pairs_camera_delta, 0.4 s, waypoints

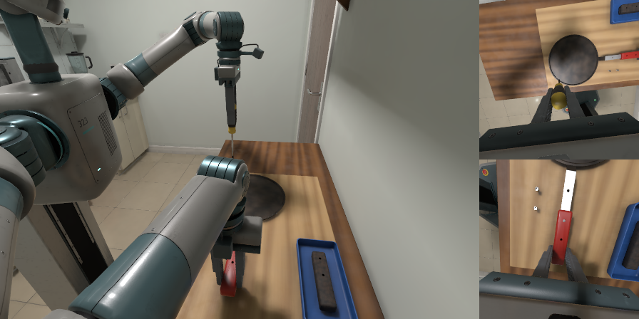R -21 257 482, 2 87 49, 99 6 -14, 31. L -25 -135 731, 2 87 49, -12 49 -86, 29. Base. Camera 505, -2 -87 -49

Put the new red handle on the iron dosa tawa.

R: position x=+7 y=-24 z=+43 grip=-10 | L: position x=+1 y=+0 z=+1 rotation rx=-0.1 ry=+0.0 rz=+0.0 grip=-29 | base forward=+0 left=+0 turn_left=+0.0
